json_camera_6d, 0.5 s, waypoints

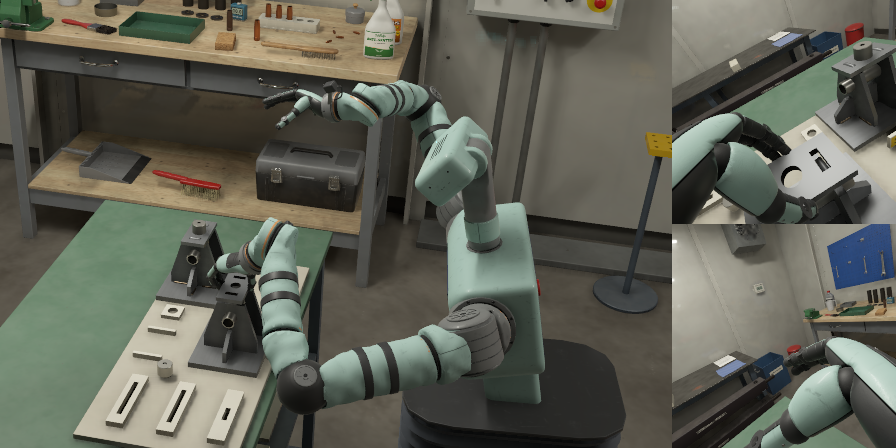R -132 -233 2085, -90 43 -3, -31 -58 76, 81, tips 13 -10 103, 18 89 104, 3 90 105. L -200 120 1952, 1 63 78, 98 14 -13, 47, tips 12 -8 105, 17 -67 105, 4 -68 106. Base. Camera 1241, 6 -87 -49
{"right": {"position": [-0.132, -0.233, 2.085], "rotation": [-0.308, -0.693, -0.651, -0.306, -0.576, 0.758], "gripper": 0.081, "thumb": [0.013, -0.010, 0.103], "index": [0.018, 0.089, 0.104], "middle": [0.003, 0.090, 0.105]}, "left": {"position": [-0.200, 0.120, 1.952], "rotation": [0.193, -0.765, 0.615, 0.981, 0.144, -0.129], "gripper": 0.047, "thumb": [0.012, -0.008, 0.105], "index": [0.017, -0.067, 0.105], "middle": [0.004, -0.068, 0.106]}, "base": [0.000, 0.000, 0.000]}

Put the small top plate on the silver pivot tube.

{"right": {"position": [-0.131, -0.233, 2.085], "rotation": [-0.308, -0.693, -0.652, -0.306, -0.576, 0.758], "gripper": 0.081, "thumb": [0.013, -0.010, 0.103], "index": [0.018, 0.089, 0.104], "middle": [0.003, 0.090, 0.105]}, "left": {"position": [-0.201, 0.126, 1.957], "rotation": [0.190, -0.763, 0.618, 0.982, 0.136, -0.133], "gripper": 0.032, "thumb": [0.013, -0.029, 0.102], "index": [0.017, -0.053, 0.103], "middle": [0.004, -0.060, 0.104]}, "base": [0.000, 0.000, 0.000]}
